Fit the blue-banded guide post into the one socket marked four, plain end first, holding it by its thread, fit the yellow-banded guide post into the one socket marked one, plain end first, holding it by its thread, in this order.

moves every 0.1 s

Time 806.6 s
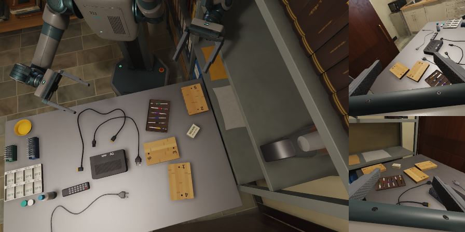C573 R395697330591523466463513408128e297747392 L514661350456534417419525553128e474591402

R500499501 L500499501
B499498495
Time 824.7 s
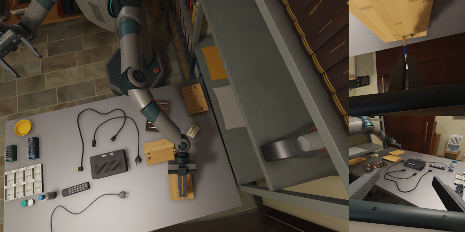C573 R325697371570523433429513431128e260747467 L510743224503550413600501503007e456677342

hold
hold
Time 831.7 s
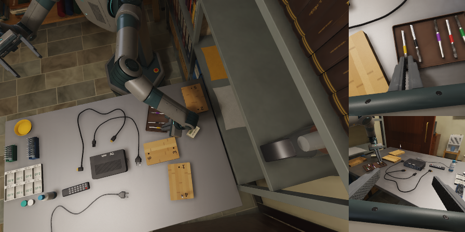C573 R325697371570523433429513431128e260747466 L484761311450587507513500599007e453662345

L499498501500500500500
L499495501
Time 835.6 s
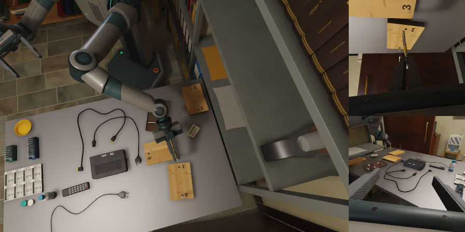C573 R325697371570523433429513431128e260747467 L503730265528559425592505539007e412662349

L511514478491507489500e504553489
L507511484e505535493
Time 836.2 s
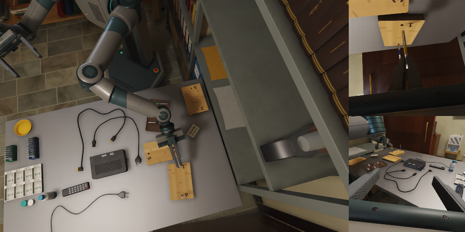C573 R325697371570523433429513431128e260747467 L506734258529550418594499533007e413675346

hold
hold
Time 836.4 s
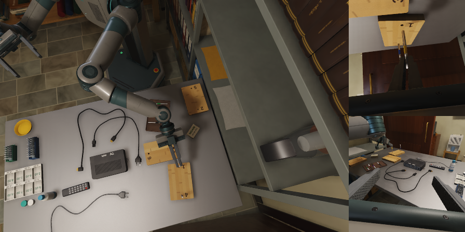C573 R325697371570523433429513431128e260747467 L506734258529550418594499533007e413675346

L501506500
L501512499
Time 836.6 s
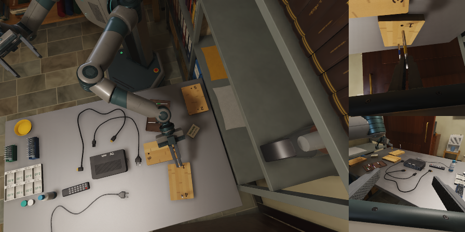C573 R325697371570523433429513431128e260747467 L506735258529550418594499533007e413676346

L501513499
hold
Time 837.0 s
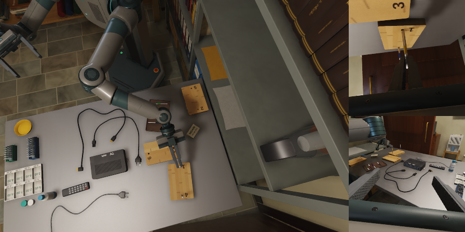C573 R325697371570523433429513431128e260747467 L506738258529550418594499533007e413679346

hold
L499500502
L499501502
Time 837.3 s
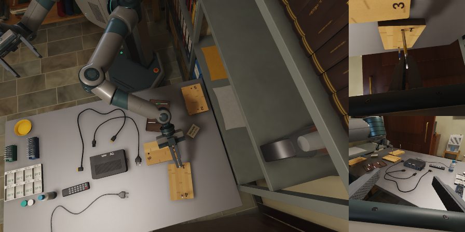C573 R325697371570523433429513431128e260747467 L506738258529550418594499533007e413679346

L499503502
L499504501
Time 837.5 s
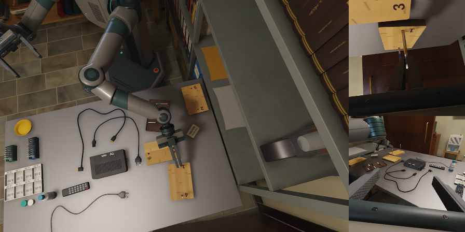C573 R325697371570523433429513431128e260747467 L506739258529550418594499533007e413679346

L500504501
hold
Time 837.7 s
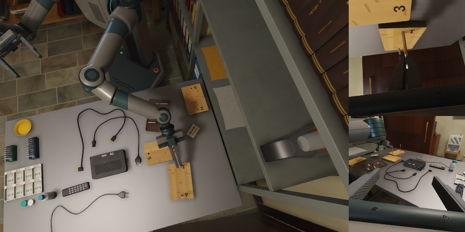C573 R325697371570523433429513431128e260747467 L506739258529550418594499533007e413680346

hold
hold
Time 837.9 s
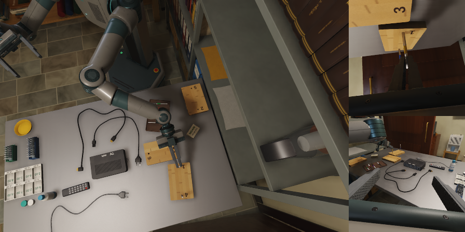C573 R325697371570523433429513431128e260747467 L506740258529550418594500533007e413681346

hold
L500503501
L500507501
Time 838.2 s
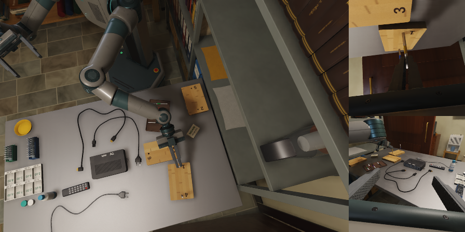C573 R325697371570523433429513431128e260747467 L506740258529550418594500533007e413681346

L500509501e502507499
L500508501
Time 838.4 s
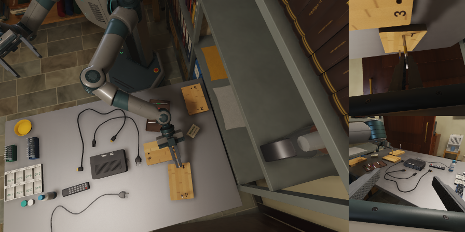C573 R325697371570523433429513431128e260747467 L506742258529550418594499533007e413682346

hold
hold
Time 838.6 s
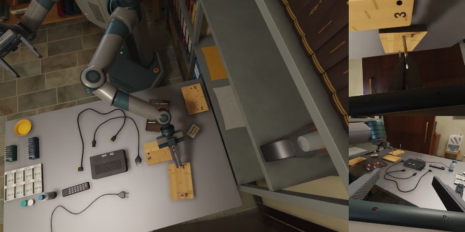C573 R325697371570523433429513431128e260747467 L506742258529549418594500533007e413683346

hold
hold
L500501501
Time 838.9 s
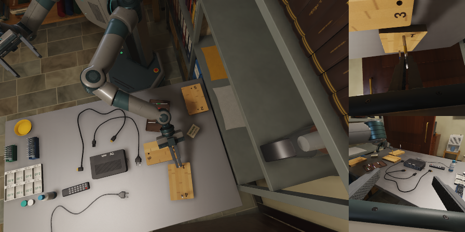C573 R325697371570523433429513431128e260747467 L506742258529549418594500533007e413683346

L500500501501500500527
hold
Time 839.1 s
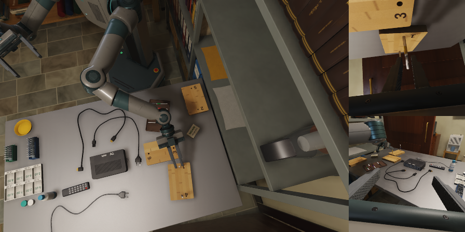C573 R325697371570523433429513431128e260747467 L506743258529549418594499533022e413683346

hold
hold
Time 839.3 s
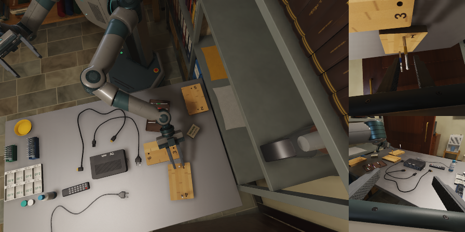C573 R325697371570523433429513431128e260747466 L506743258529550418594499533034e413683346

L500496503
L498487508
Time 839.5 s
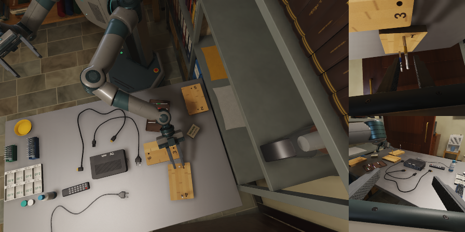C573 R325697371570523433429513431128e260747466 L506743258529550418594499533034e413682346

L496474514
L493458519e488466507
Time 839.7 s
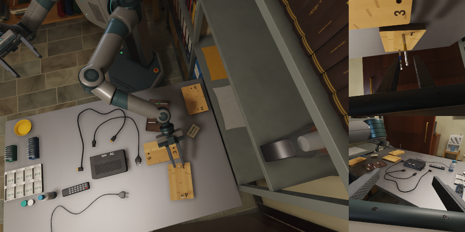C573 R325697371570523433429513431128e260747466 L505739260529550418594499533034e412681346

L492446523
L492440521
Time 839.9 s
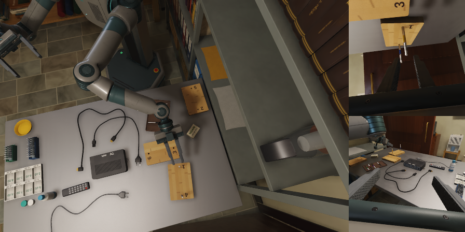C573 R325697371570523433429513431128e260747467 L504731263529550418594499533034e410675347

L494441518
L496448513e494459511
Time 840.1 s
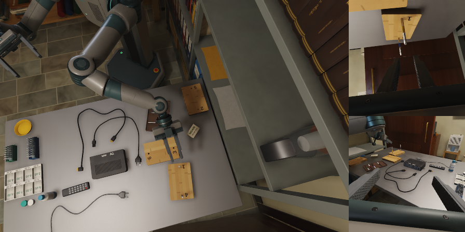C573 R325697371570523433429513431128e260747467 L503722266529550418594499533034e408668349

L498456510e496465510
L499470507e499476507
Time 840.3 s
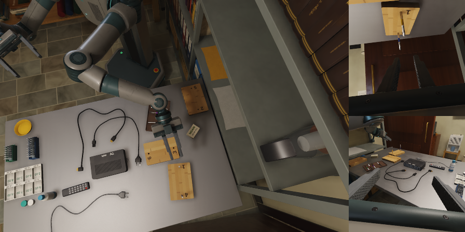C573 R325697371570523433429513431128e260747467 L503716267529550418594499533034e407661351

L499482504
hold
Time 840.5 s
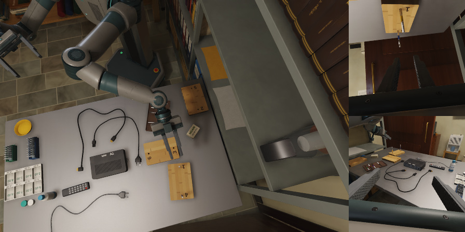C573 R325697371570523433429513431128e260747467 L503713268529550418594499533034e407658352

hold
hold
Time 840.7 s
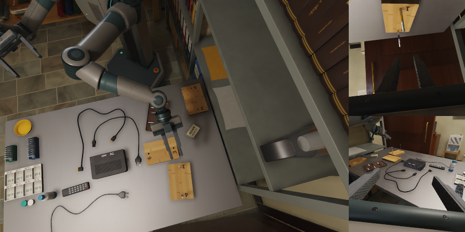C573 R325697371570523433429513431128e260747466 L503713267529550418594499533034e407658352

hold
hold
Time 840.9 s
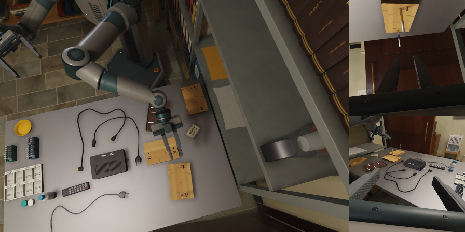C573 R325697371570523433429513431128e260747466 L503713267529550418594499533034e407658352

hold
hold
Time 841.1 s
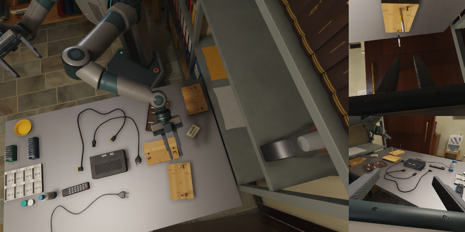C573 R325697371570523433429513431128e260747466 L503713267529550418594499533034e407658352

hold
hold
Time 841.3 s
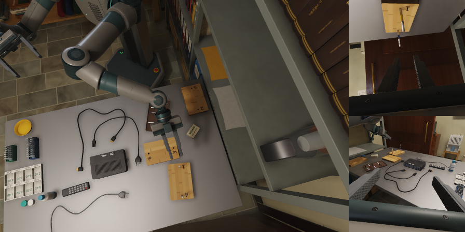C573 R325697371570523433429513431128e260747466 L503713267529550418594499533034e407658352

done
